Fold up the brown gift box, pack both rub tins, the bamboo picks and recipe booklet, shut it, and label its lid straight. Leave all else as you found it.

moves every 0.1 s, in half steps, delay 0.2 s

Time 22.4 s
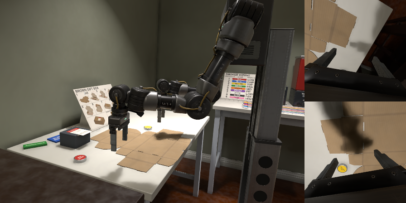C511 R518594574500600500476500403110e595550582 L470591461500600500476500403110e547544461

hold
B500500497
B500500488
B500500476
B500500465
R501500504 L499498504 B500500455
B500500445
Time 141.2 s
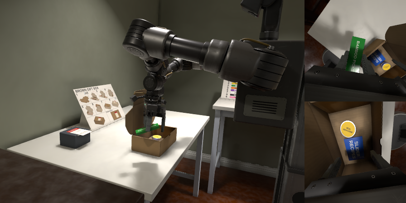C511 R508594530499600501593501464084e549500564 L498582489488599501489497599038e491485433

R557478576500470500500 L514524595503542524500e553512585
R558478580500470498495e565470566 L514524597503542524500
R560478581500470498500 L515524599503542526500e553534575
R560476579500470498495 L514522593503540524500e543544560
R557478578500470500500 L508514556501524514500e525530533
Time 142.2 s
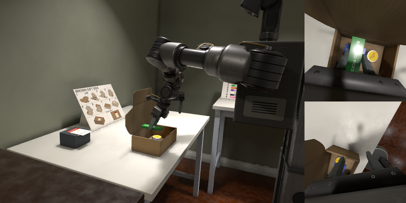C511 R539581572500600500598500519060e585486598 L503591525463591517542500591038e510495465

R534488544500482500500
R511496514
hold
hold
hold
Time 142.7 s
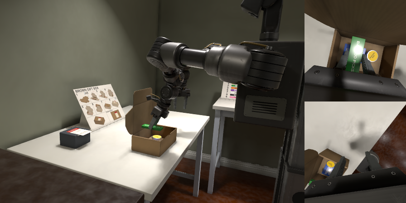C511 R548577585500600500594500534060e600485605 L503591525463591517542500591038e510495465

hold
hold
hold
hold
R500498498
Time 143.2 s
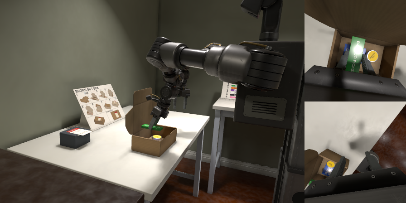C511 R548578585500600500594500534060e600485605 L503591525463591517542500591038e510495465

R500498498
hold
hold
L500536500e493540495
L500570500e494574499
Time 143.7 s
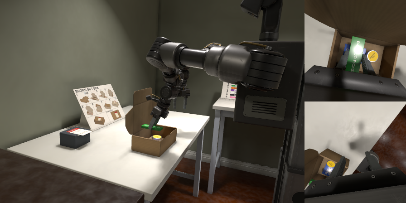C511 R548577584500600500594500534060e600485605 L503591525463591517542500591038e510495465

L500586500e493590495
L500576500e499578496
L502562498
L502546500e501546494
L500534500e501540494
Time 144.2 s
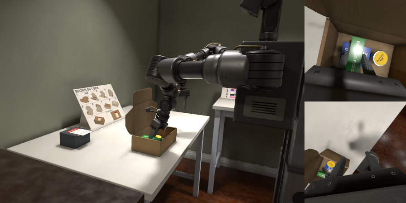C511 R547577584500600500594500534060e600485605 L503609525463591517542500591038e509512465

L500526498e498528492
L498514498
L500504500500500500516
L500500500
hold
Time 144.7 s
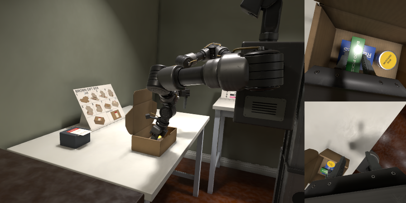C511 R547577584500600500594500534060e600485605 L503616525463591517542500591038e510521464

hold
hold
hold
R468472505494520499497e486482491 L500454500
R439446509486542501495e474472483 L500410500
R423434502482552502500 L499392496502498498500
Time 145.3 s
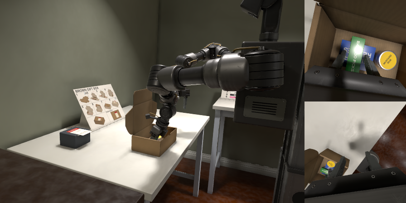C511 R547577585500600499595500532060e600485605 L503615525463591517542500591054e510521464

R423438494482554500500 L498396488503492495500
R419444495484554499500e479492486 L492406473505472487500e479418476
R414454498486552501495e449492472 L487418456507454476500e478410466
R411482486486550501500 L481424449508446472500e474414454
R418508472486546501500 L479428449508444472497e475426448
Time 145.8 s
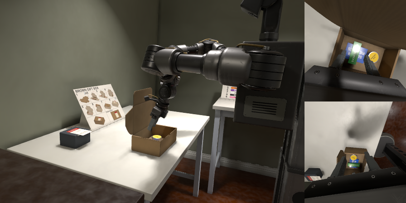C511 R526561585495599484599502483050e591480600 L502589521467593516529494595054e505502460

R450514478492530500500 L476428452508442472500e475432442
R482506494498512500500 L474428456508442472500e475446438
L470428463508444472500e479450439
L463434469508444472500e484456444
L454442475509444474500
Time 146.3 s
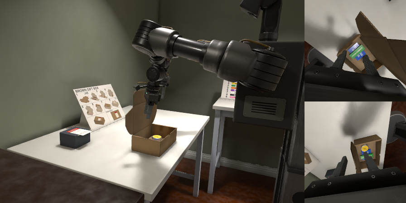C511 R512561581490597478590499457050e580482594 L496569508485598511475485596051e498483446

L446454479509444474500
L443472483508442472500
L446490487507444474500
L448512488507444476500
L451526490508448478500
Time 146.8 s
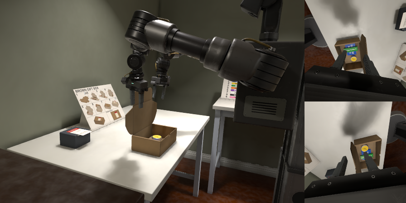C511 R512561581490597479590500457050e580482594 L482557503503599516427491568051e493478433

L470524492503468485500
L489510496501488496500
hold
L502498502
hold
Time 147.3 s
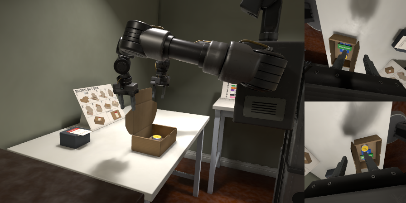C511 R512561581490597479590500457050e580482594 L474561501510597522409500542051e489486429

hold
hold
hold
R463506520485500507483 L510512529520500490491
R433520539468500513480 L520524555539500480483
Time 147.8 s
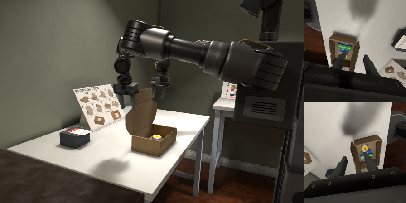C511 R512561581490597479590500457050e580482594 L474561501510597522410500543051e489486429

R441554531457500517500 L518532564548500476500
R470576512454500522500 L516530566548500476488
R495554505468500515500 L520526565548498476500
L523518561546498478500e498586470
L513510534532500487500
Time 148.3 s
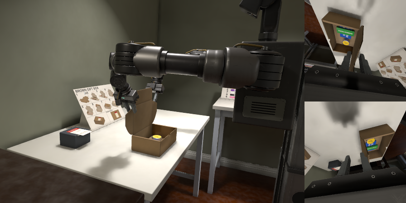C511 R501573587478584450591498458030e574496593 L478568515527580553410502543025e485502421

R501498496 L501504506513500495474
L498500500
hold
hold
R504500499
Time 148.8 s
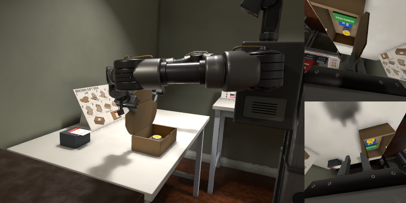C511 R502573587477582448591499458030e575499594 L481570521533567567410501543003e484513418

R518500490
R533500481498500502500e555498535
R535498474495500503500
R532498467491500504509
R520498457487500505500
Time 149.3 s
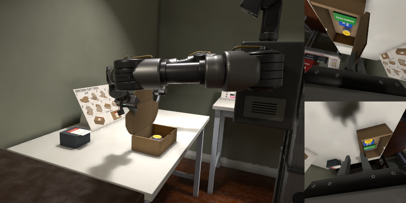C511 R506573584476582447591499458030e581499598 L481570522533567567410501543002e484513418

R508498449483500508517
R495498446479500508500
R489500449478500511500
R483500450478500511500
R480500455480500510493
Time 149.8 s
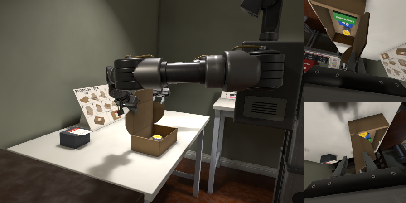C511 R509573572471572437591499458047e591505604 L481570521533567567410501543003e484513418

R476500456481500508500
R473500461485502507479
R477500478491502504500
R486500491496500501490
R488500501500500500487
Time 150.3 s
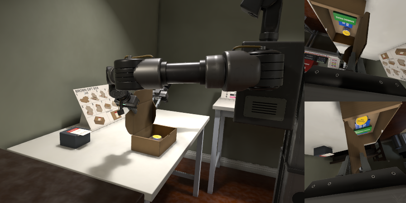C511 R503573562466558426591499458026e591514603 L481570521533567567410501543002e484513418

R490500500500500500491
R490500500500500502486
R490500502
R494500501500500500500
hold
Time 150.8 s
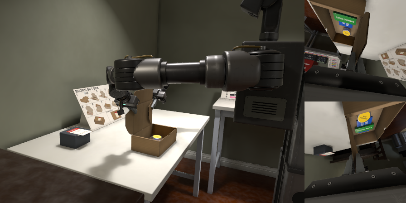C511 R501573562466557426591499458007e588515601 L481570522533567567410501543002e484513418

hold
hold
L502500502500500500523
hold
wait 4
L502500500
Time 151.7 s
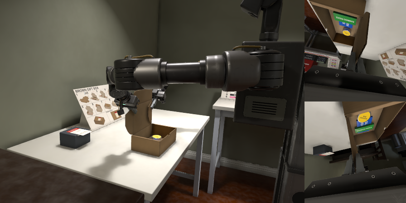C511 R500573562467557425591499459006e587514601 L481570522532567567410501543009e484513418

hold
L495502487500500500506
L489506466497500503500
L483510450495500503505
L483510446497500503500
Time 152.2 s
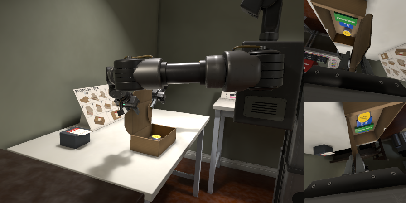C511 R500573562466557425591499458006e587514601 L480570520532567567410501543031e484514417

L483510446497500503506
L483510446495500503500
L494508450493500504500
L516506458491500506500
L535502472489500506500
